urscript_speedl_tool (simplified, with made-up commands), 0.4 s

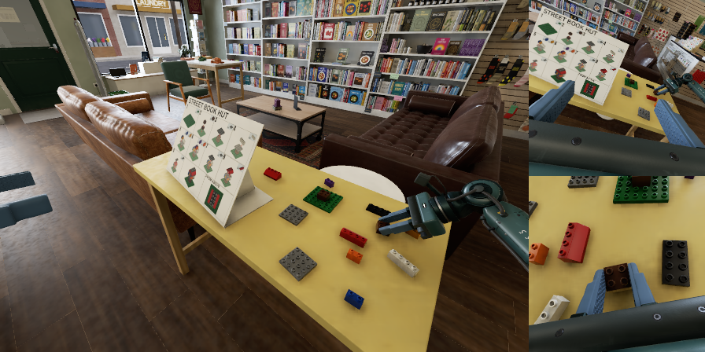R 327 431 412, -66 69 28, 39 0 92, 31. L -298 164 215, 62 18 77, 79 -13 -61, 110. Base. Camera 453, 0 55 84, 100 0 0

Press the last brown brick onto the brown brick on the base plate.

right: speedl(in_tool([0.023, 0.000, -0.018, -0.01, 0.00, 0.01]), a=5)
right: rq_move(255)
left: speedl(in_tool([0.000, 0.000, 0.000, 0.00, 0.00, 0.00]), a=5)
left: rq_move(0)
set_base([0.000, 0.000, 0.000])
